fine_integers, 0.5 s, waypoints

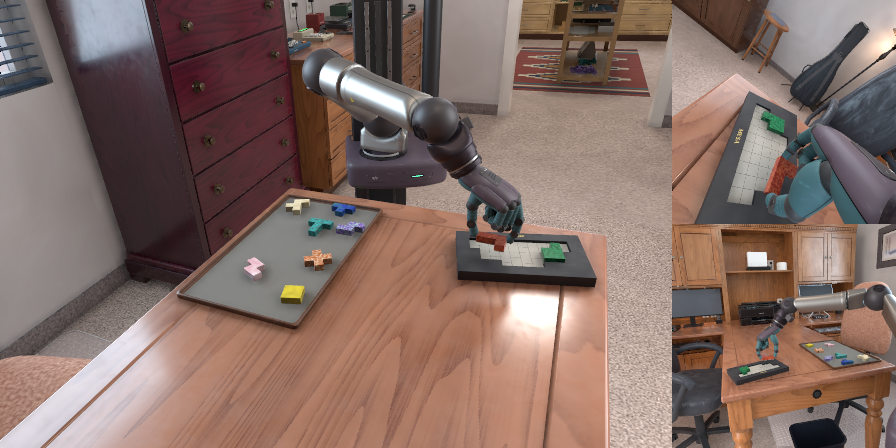R 649 150 65, 0 -1 -100, 46 89 0, 32, tips 15 14 124, 15 77 125, 6 45 63, -10 43 56, -22 41 51. Camera 1424 -113 550, -87 -2 -50, 1 100 -6
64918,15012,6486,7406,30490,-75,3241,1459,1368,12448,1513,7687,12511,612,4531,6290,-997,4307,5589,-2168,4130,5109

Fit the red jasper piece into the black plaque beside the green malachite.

62972,26445,5950,3540,31189,14,1713,1517,2765,12306,1646,6408,12321,614,4457,6255,-1009,4335,5567,-2096,4045,5179
